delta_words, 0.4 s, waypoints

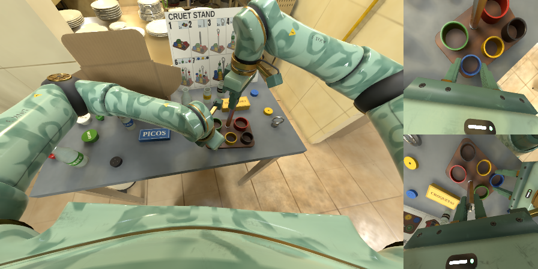R 104 325 315, 0 100 0, -58 0 -81, 16. L 44 433 242, 30 91 30, 68 1 -73, 44. Base. Camera 471, 0 86 51, 100 0 0

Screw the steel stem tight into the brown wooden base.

R right 1 tipaway 0 open 12 L left 2 down 1 tipnear 1 close 10 B500500500
